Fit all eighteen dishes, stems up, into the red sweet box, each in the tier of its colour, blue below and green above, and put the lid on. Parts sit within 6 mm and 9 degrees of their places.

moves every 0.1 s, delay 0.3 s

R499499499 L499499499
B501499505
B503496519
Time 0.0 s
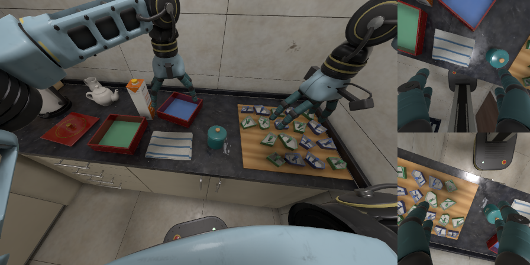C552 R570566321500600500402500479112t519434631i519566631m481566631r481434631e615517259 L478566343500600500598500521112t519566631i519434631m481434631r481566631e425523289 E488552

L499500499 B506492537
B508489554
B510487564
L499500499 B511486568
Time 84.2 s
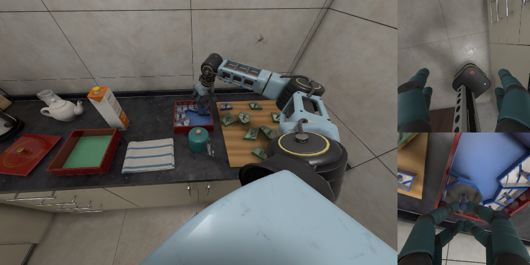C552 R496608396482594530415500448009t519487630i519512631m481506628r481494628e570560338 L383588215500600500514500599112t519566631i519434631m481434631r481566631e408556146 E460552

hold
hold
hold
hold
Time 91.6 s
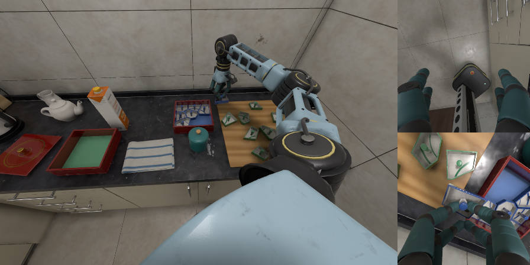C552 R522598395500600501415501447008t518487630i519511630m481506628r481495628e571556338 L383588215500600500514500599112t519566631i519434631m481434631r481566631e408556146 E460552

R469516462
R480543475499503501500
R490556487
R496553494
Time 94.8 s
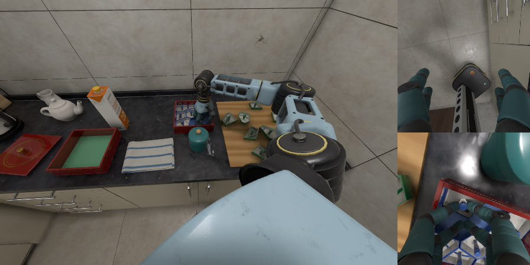C552 R504624374500600498410499456011t518486630i519513631m481507629r481493629e571562337 L383587215500600500514500599112t519566631i519434631m481434631r481566631e408556146 E460552

Rt500498500i500502500m500502500r500498500
Rt500497500i500502500m500503500r500498500
Rt500498500m500502500
hold
R501493500t500501500i500502500m500505501r500495501
R501480500t500500501m500506502r500493502
R500461500m500506502r500493502
R500442499i500502500m500504501
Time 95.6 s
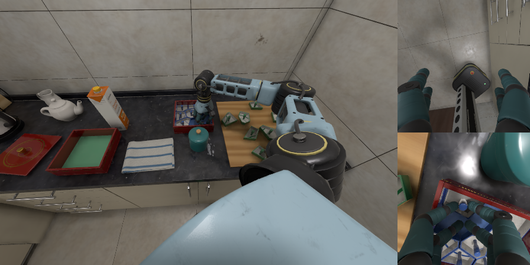C552 R504624374500600498410499456014t518484630i519515631m481510629r481491629e571562337 L383587215500600500514500599112t519566631i519434631m481434631r481566631e408556146 E460552

R500429499t500499500m500503501r500497501
R501422499
R501439499
R501472499r500499500
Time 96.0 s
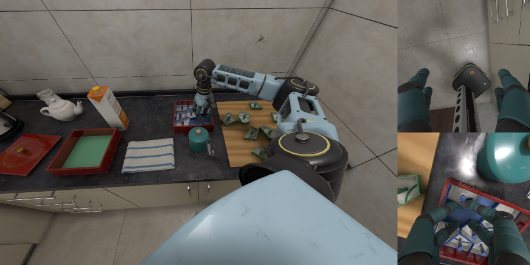C552 R504608374499600499410499456017t518484631i519517631m481516631r481484631e571559337 L383587215500600500514500599112t519566631i519434631m481434631r481566631e408556146 E460552

R501506499
R501526500
R501527500
R501517499
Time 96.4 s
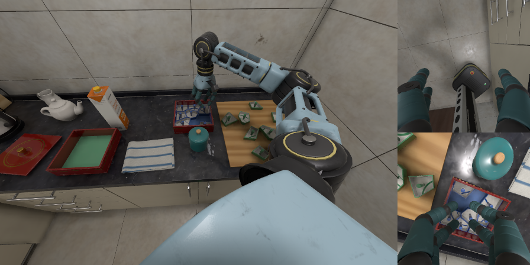C552 R504594374499600498410499456018t518483631i519517631m481516631r481483631e570556338 L383587215500600500514500599112t519566631i519434631m481434631r481566631e408556147 E460552

hold
hold
R500500499
hold
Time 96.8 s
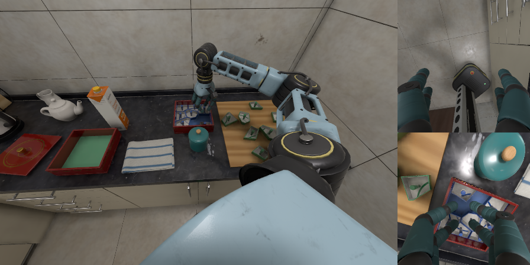C552 R505601374500600498410499456018t518483631i519517631m481516631r481483631e570558338 L383587215500600500514500599112t519566631i519434631m481434631r481566631e408556146 E460552

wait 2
B502503496
B509513484
B520526468
B529537454
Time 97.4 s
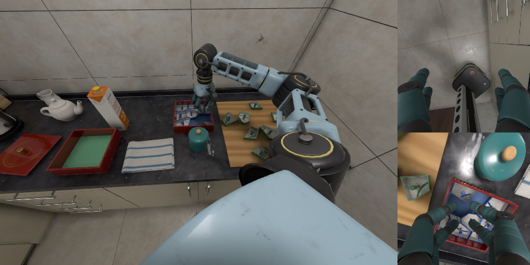C552 R504601374500600498410499456018t518483631i519517631m481516631r481483631e570558338 L383587215500600500514500599112t519566631i519434631m481434631r481566631e408556146 E460552

B534542447
B533542448
B528536455
B519525469
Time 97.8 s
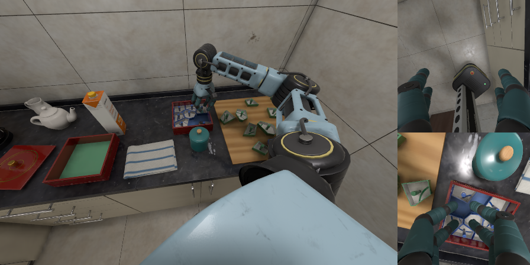C552 R504601374500600498410499456018t518483631i519517631m481516631r481483631e570558338 L382587215500600500514500599112t519566631i519434631m481434631r481566631e408556147 E460552

B508511485
hold
hold
hold
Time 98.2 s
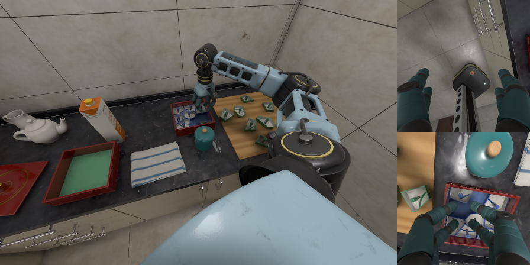C552 R505601374500600498410499456018t518483631i519517631m481516631r481483631e573558337 L384588215500600500514500599112t519566631i519434631m481434631r481566631e410556146 E460552

hold
hold
hold
hold
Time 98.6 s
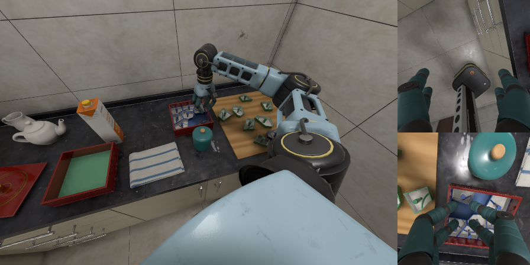C552 R504601374500600498410499456018t518483631i519517631m481516631r481483631e570558338 L383587215500600500514500599112t519566631i519434631m481434631r481566631e408556146 E460552

hold
hold
hold
R501486499500498500500t500498500i500502500m500503500r500497500
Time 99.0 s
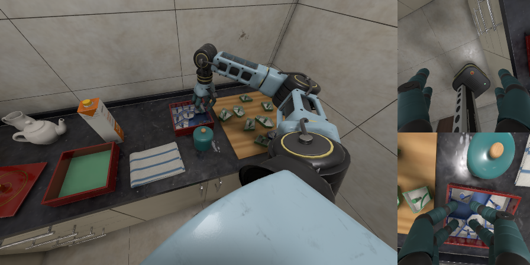C552 R504601374500600498410499456018t518483631i519517631m481516631r481483631e570558338 L383587215500600500514500599112t519566631i519434631m481434631r481566631e408556146 E460552

R504472498500496500500
R518460495500490500500t500498500r500498500
R534458492501485500500
R553474488501480500500
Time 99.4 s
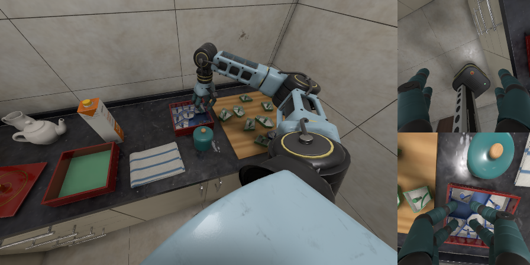C552 R505598374500600498411499454021t518482631i519518631m481518631r481481631e570557338 L383587215500600500514500599112t519566631i519434631m481434631r481566631e408556146 E460552

R565494485500478500500
R571513484500477500500
R573523483500477500500
R572528483500477500500
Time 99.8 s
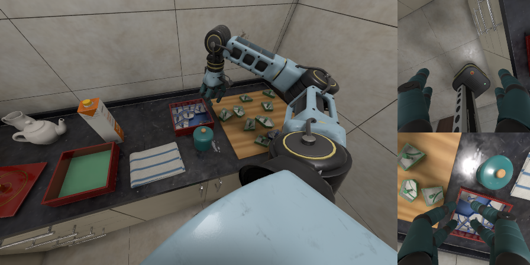C552 R519588371500600499422499438022t518481631i519519631m481519631r481481631e582551331 L383587215500600500514500599112t519566631i519434631m481434631r481566631e408556146 E460552

R572529483500477499500e536470445
R572529483500477499500e528475447
R572529483500477500500
R572530482500477500500
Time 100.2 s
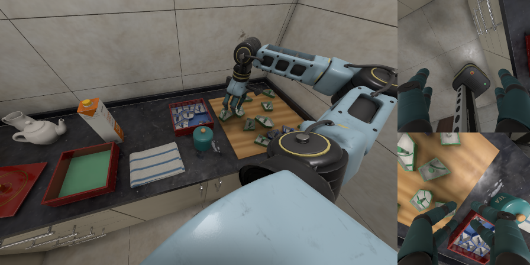C552 R542597365500600500441500419022t518481631i519519631m481519631r481481631e598540313 L383587215500600500514500599112t519566631i519434631m481434631r481566631e408556147 E460552

R572529482500477500500
R572529482500477500500
R570528483500479500500e507494466
R559524486501484499500e505498474
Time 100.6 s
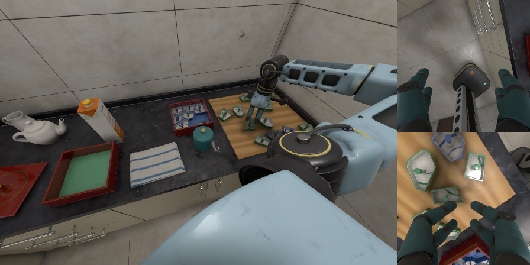C552 R566607360499600500464500407022t518481631i519519631m481519631r481481631e604533297 L383587215500600500514500599112t519566631i519434631m481434631r481566631e408556147 E460552

R545518490501490499500
R527510494
hold
hold
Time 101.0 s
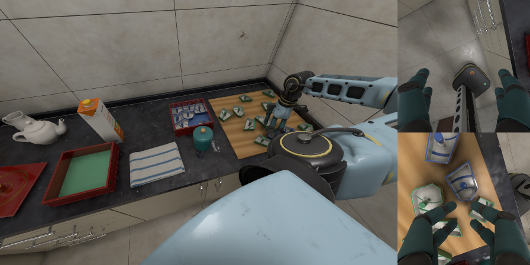C552 R586616355499600500483500401022t518481631i519519631m481519631r481481631e606532287 L383587215500600500514500599112t519566631i519434631m481434631r481566631e408556147 E460552

hold
hold
hold
hold
R499500500
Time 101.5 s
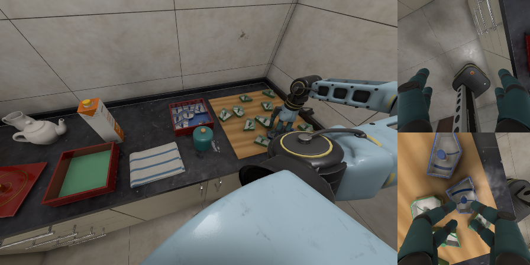C552 R590617355500600500484500401022t518481631i519519631m481519631r481481631e606532286 L383587215500600500514500599112t519566631i519434631m481434631r481566631e408556147 E460552

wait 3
R500507500
R500514499
R500519499
R500518499
R501512500
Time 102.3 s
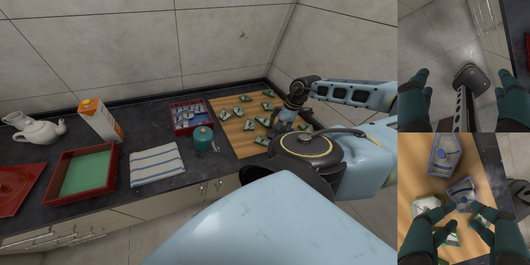C552 R589618355500600500484500401022t518481631i519519631m481519631r481481631e606532287 L383587215500600500514500599112t519566631i519434631m481434631r481566631e408556147 E460552

R501506499
hold
hold
hold
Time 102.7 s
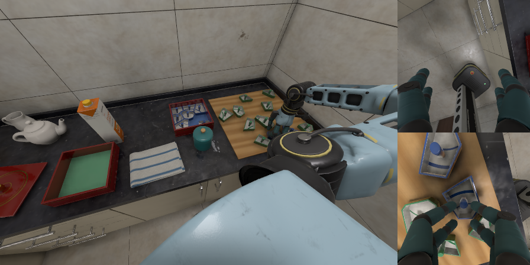C552 R590623354500600500484500401022t518481631i519519631m481519631r481481631e606533289 L383587215500600500514500599112t519566631i519434631m481434631r481566631e408556147 E460552

Rt500505500i500496500m500495500r500505500
hold
Rt500505500i500496500m500495500r500505500
Rt500504500i500496500m500496500r500504500
Rt500502499i500497499m500496499r500503499
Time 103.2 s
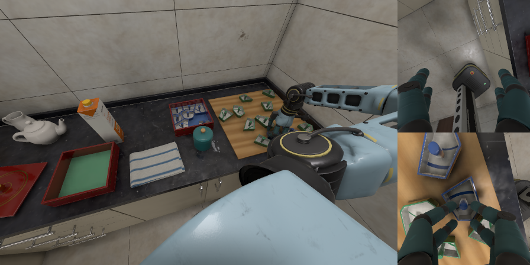C552 R590624354500600500484500401018t518483631i519518631m481517631r481483631e606533289 L383587215500600500514500599112t519566631i519434631m481434631r481566631e408556147 E460552

Rt500506498i500492497m500491497r500509497
Rt500509496i500486494m500487494r500513494
Rt500510496i500485494m500487494r500513494
R500492500i500485494
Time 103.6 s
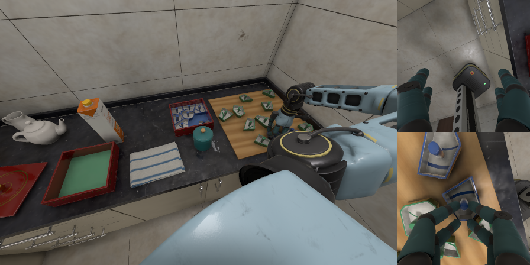C552 R590624354500600500484500401011t518487631i519514631m481512631r481487631e606533289 L383587215500600500514500599112t519566631i519434631m481434631r481566631e408556147 E460552

R500479500r500508497
R489468503i500486495m500493497e500497494
R471463509r500507497e499499504
R450469516500501500500t500508497i500487495e497504520
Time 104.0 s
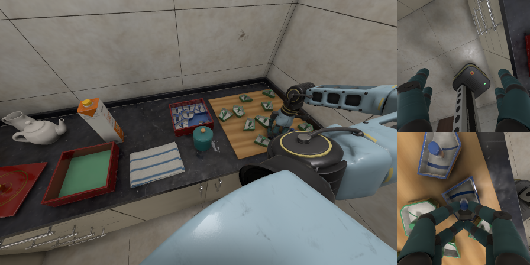C552 R589623354500600500484500401009t518488630i519513630m481506628r481494628e606532288 L383587215500600500514500599112t519566631i519434631m481434631r481566631e408556147 E460552

R435481522m500494497r500506497e493508537
R427491525499502500500t500507497i500488495e489515549
R424497526500503500500m500495498r500505498e485520554
R423498526500503501500t500507498e480525556
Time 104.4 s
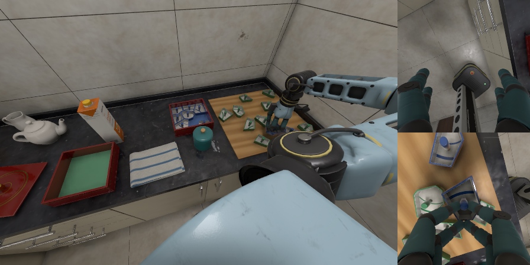C551 R579612358500600501484501401009t518488630i519513631m481506628r481494628e605533293 L383587215500600500514500599112t519566631i519434631m481434631r481566631e408556147 E460552

R424498526501503501500i500489496
R423498525500502501500
R423498525500502501500t500506498i500490496m500496498r500504498
R423498525500503501500i500491496m500497499r500503499
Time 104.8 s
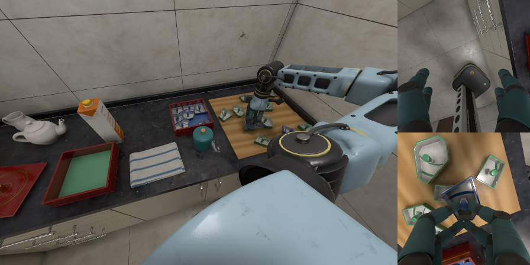C552 R555610367501600500481500402009t518488631i519513631m481506628r481494629e599540311 L383587215500600500514500599112t519566631i519434631m481434631r481566631e408556147 E460552

R423498526501503501500t500505498i500492497m500498499r500502499
R424499525t500504498r500501499
R424499525501502500500i500493498m500499500r500501500
R432499522501502500500t500504499r500501500e438518530
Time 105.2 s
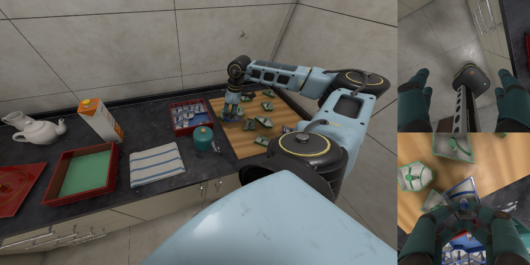C552 R529610375500600499478499402009t518488631i519513631m481507629r481494629e585552329 L383587215500600500514500599112t519566631i519434631m481434631r481566631e408556146 E460552

R444499518t500505499i500491497m500497499r500503499
R463499512t500506498i500491496
R481499506t500505498i500492497
Rt500504498i500494497m500499499r500501499
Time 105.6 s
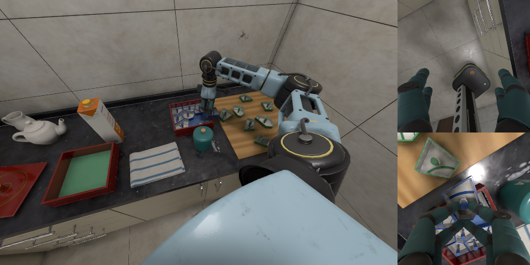C552 R505610384500600499476499403010t518487631i519513631m481507629r481493629e564559340 L383587215500600500514500599112t519566631i519434631m481434631r481566631e408556146 E460552

Rt500503499i500495498m500501500r500499500
hold
Rt500504498i500493497m500498499r500502499
Rt500505498i500492497m500497499r500503499
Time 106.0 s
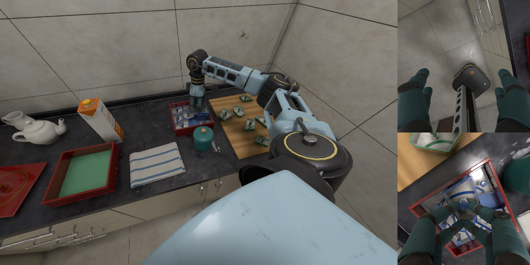C552 R498610386500600500475500403010t518488631i519514631m481507629r481493629e559560341 L383587215500600500514500599112t519566631i519434631m481434631r481566631e409556146 E460552

Rt500506498i500491497m500496499r500504499
R502499499t500507498i500489496m500495498r500505498
hold
R502499499t500506498i500490496m500496498r500504498
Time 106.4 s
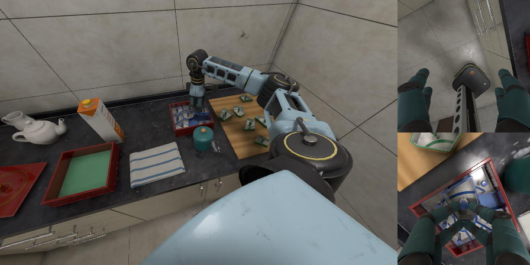C552 R498610386500600500475500403010t518488631i519513631m481507629r481493629e560560341 L383587215500600500514500599112t519566631i519434631m481434631r481566631e408556146 E460552

Rt500505498i500491497m500498499r500502499
Rt500504499i500493498m500499500r500501500
hold
Rt500503499i500494498m500499500r500501500
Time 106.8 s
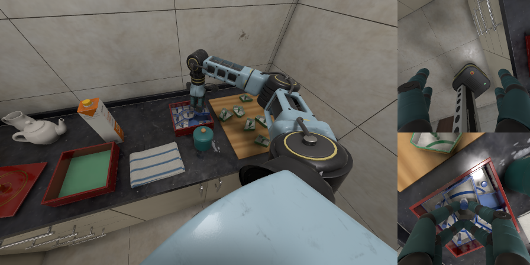C552 R498610386500600500475500403009t518488631i519513631m481506629r481493629e560560341 L383587215500600500514500599112t519566631i519434631m481434631r481566631e408556146 E460552

Rt500503499i500495498m500501500r500499500
R500501500t500502499i500496498m500502500r500498500
R500504501500499500500i500497499m500503501r500497501
R500513501t500501499
R501521501t500503499i500494498m500499500r500501500
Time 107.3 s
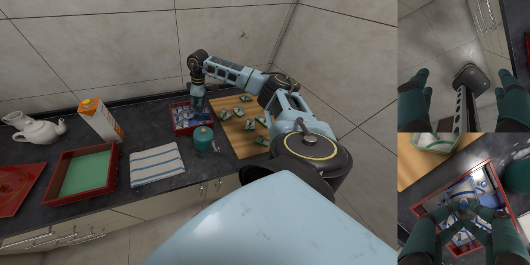C552 R498610386500600500475500403010t518487631i519514631m481508629r481492629e560560341 L383587215500600500514500599112t519566631i519434631m481434631r481566631e408556146 E460552

R501527500t500505498i500492497m500496498r500504498
R501527499t500506498i500491497m500495498r500505498
R501523500
R502517500
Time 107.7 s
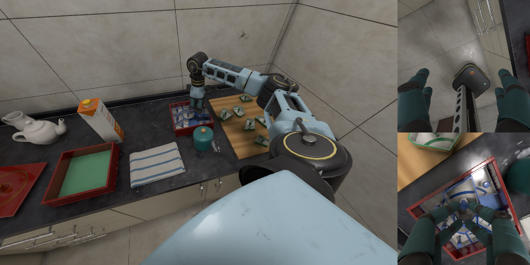C552 R498614387500600500476500403010t518487631i519514631m481509630r481491630e559561341 L383587215500600500514500599112t519566631i519434631m481434631r481566631e408556146 E460552

R502511501
R502507500t500504499i500492497
R501504500
Ri500493497m500499500r500501500
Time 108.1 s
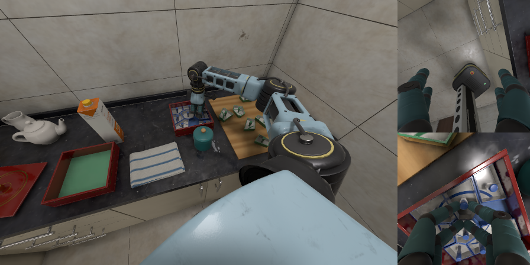C552 R498622387500600500476500403009t518488631i519513631m481507629r481493629e559563341 L383587215500600500514500599112t519566631i519434631m481434631r481566631e408556146 E460552

hold
Rt500503499i500494498m500500501r500501500
Ri500495498r500499500
Rm500501500
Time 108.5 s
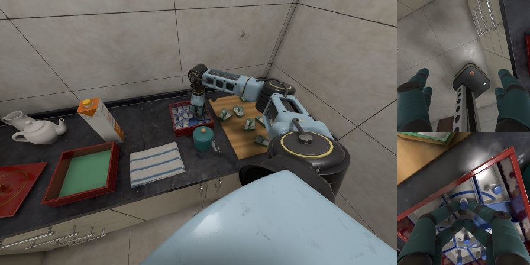C552 R498623387500600500476500403010t518487631i519514631m481508630r481492629e559564341 L383587215500600500514500599112t519566631i519434631m481434631r481566631e408556146 E460552

Rt500501499i500498499
Rt500500501i500499500m500500499r500501500
Rt500498500i500502500m500502500r500499500
Rt500496500i500504500m500504500r500496500
hold
Ri500501500m500505501r500495501
Rm500505501r500495501
Rr500496501
R501492499m500503501r500497501
